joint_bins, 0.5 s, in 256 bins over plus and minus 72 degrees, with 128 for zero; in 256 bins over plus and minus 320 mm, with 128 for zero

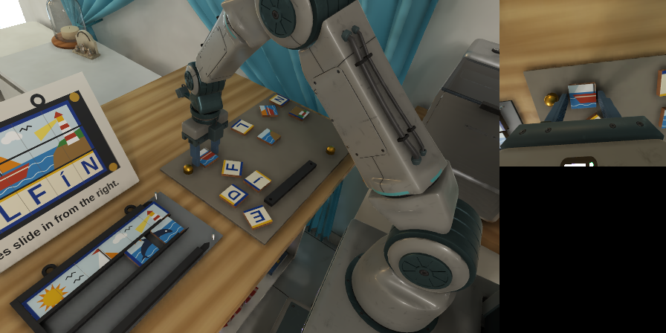R joints 3 40 -18 102 18 40 -20, 558 -145 24, 0 0 -100, -18 -98 0, 57. Torso joints 474. Camera 189 395 626, 29 -66 -70, -87 -48 9

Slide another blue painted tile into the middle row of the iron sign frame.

126 124 127 129 126 131 130 95 128
